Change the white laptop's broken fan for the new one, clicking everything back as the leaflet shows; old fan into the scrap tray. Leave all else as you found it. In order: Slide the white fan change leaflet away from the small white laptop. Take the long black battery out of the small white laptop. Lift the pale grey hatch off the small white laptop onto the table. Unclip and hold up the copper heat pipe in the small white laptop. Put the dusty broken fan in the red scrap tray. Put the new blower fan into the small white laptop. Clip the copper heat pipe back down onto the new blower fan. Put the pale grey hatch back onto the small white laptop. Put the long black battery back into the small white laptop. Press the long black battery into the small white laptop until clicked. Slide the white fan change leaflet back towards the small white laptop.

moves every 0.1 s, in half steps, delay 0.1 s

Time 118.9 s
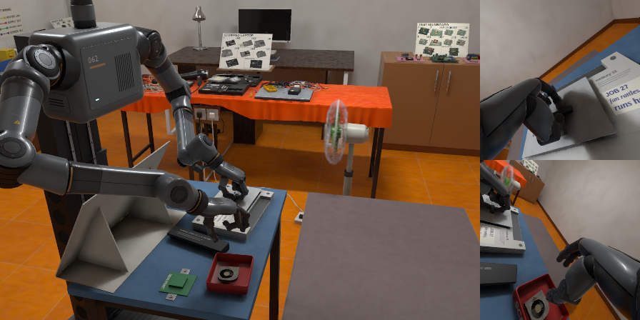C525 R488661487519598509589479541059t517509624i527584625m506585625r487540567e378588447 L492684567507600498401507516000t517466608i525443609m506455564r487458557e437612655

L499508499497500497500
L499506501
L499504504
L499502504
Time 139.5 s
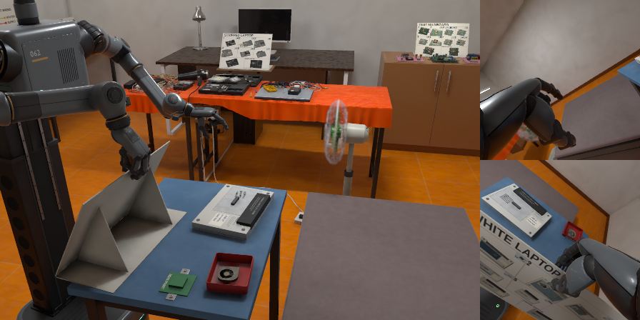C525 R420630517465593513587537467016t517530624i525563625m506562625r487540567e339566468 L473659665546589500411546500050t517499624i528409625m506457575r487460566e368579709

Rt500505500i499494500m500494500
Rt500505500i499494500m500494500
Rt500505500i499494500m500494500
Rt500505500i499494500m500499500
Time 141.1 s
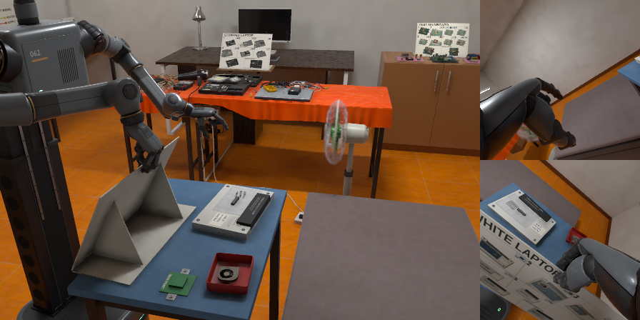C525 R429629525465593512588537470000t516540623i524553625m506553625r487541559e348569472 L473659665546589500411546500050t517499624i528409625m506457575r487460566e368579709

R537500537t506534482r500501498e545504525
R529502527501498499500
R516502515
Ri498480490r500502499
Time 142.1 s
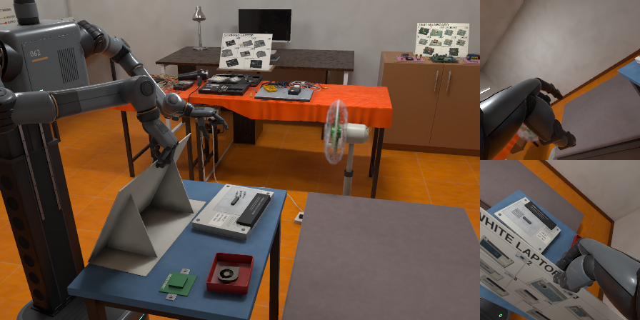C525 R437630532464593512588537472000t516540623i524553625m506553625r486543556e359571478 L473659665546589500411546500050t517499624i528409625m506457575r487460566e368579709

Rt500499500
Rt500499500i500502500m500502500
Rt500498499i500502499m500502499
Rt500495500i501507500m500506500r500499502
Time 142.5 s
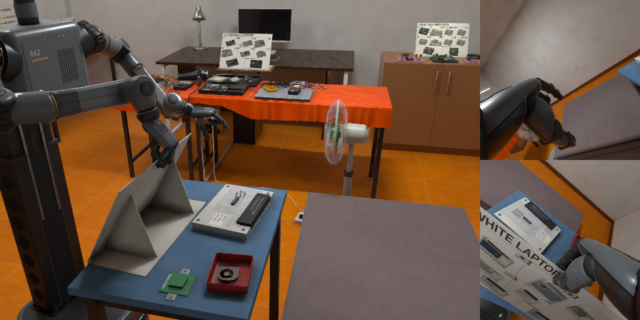C525 R437630532465593512588537472002t516537623i524556625m506555625r486543556e359571478 L473659665546589500411546500050t517499624i528409625m506457575r487460566e368579709

Rt500489500i501512499m500512499r500498506
Rt500485501i501515500m500516500r500497506
Rt500482500i502516500m500517500r500498507
Rt500481500i502517500m500517500r500499505
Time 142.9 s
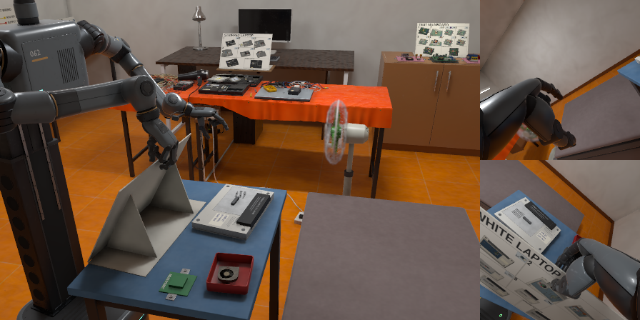C525 R437630532465593512588537472033t516523624i526571625m506572625r487540562e359571478 L473659665546589500411546500050t517499624i528409625m506457575r487460566e368579709

Rt500481500i502517500m500517500r500500504
Rt500484500i501516500m500516500
Ri501510500
hold
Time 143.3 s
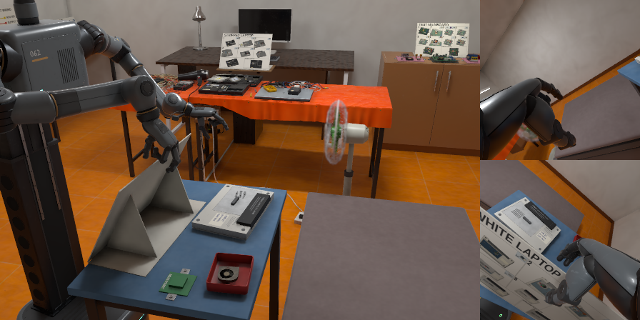C525 R437630532465593512588537472069t516504624i527590625m506590625r487540566e359571478 L473659665546589500411546500050t517499624i528409625m506457575r487460566e368579709

hold
R500496500
R507484498
R515468495
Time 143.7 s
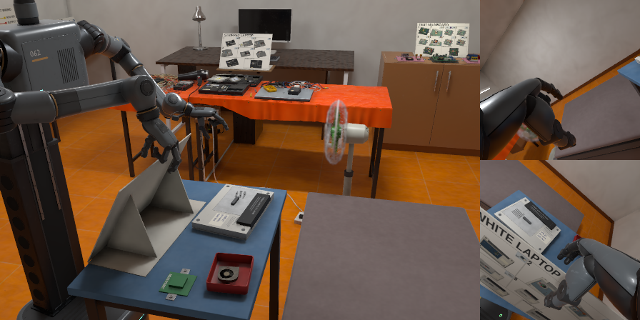C525 R438628532465593512588537472075t516501623i528592625m506592625r487540566e359570478 L473659665546589500411546500050t517499624i528409625m506457575r487460566e368579709

R522450494497500494500
R522434494495500487500
R511432497494500478500
R500438500492500471500
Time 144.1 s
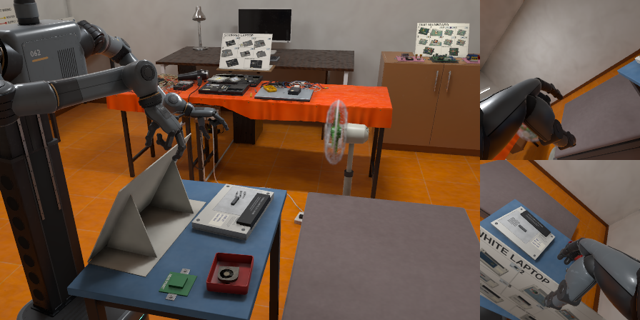C525 R442617531471595509591531471075t516501623i528592625m506593625r487540566e361566478 L473659665546589500411546500050t517499624i528409625m506457575r487460566e368579709

R493442502492500471500
R493448502492500473500
R497462500492500479500e485482489
R500474500494500486500e488488492
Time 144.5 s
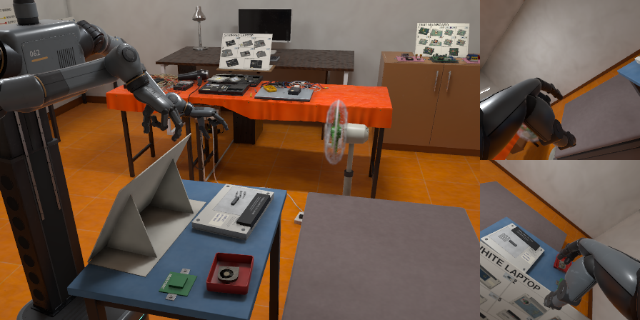C525 R442605531493600502595507469075t516501623i528592625m506593625r487540566e355562474 L472659665546589500411546500050t517499624i528409625m506457575r487460566e368579709

R500486500e497496497
R499498501500500497500e500498500
R500500500e500498500
hold
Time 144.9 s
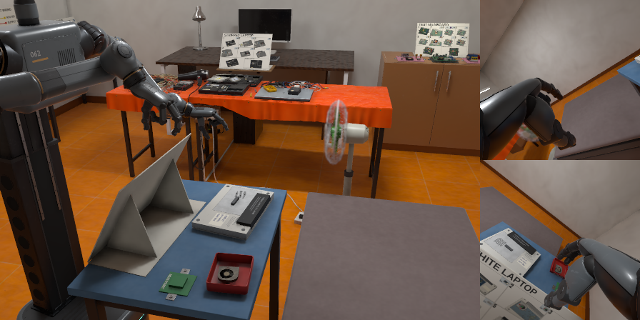C525 R442603531497600501595503469075t516501623i528592625m506593625r487540566e355562473 L473658665546589500411546500050t517499624i528409625m506457575r487460566e368579709

hold
hold
hold
hold
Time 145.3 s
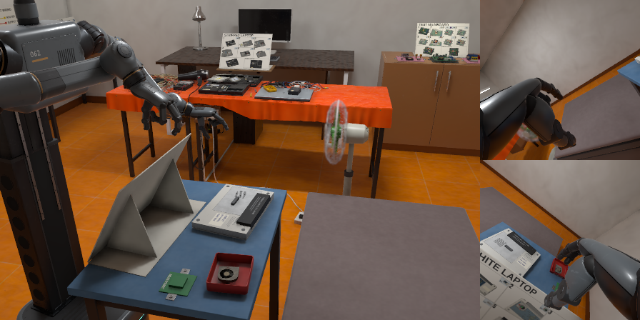C525 R442603531497600501595503469075t516501623i528592625m506593625r487540566e354561473 L473659665546589500411546500050t517499624i528409625m506457575r487460566e368579709

hold
hold
hold
hold
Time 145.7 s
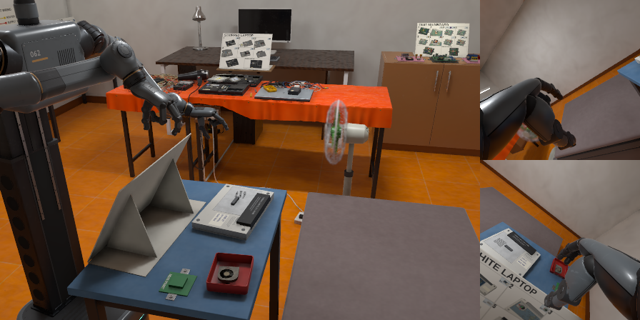C525 R442603531497600501595503469075t516501623i528592625m506593625r487540566e354561473 L473659665546589500411546500050t517499624i528409625m506457575r487460566e368579709

done
